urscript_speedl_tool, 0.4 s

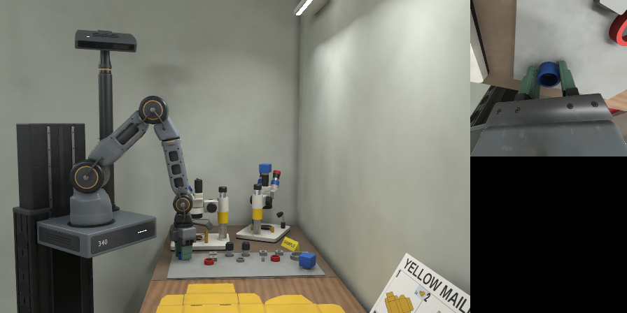R -182 483 1483, 0 100 0, 56 0 -83, 35. Base. Camera 1306, 0 9 100, 100 -1 0

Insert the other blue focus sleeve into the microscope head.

speedl(in_tool([0.002, -0.015, -0.117, -0.01, 0.05, 0.04]), a=5)
rq_move(254)
set_base([0.000, 0.000, 0.000])
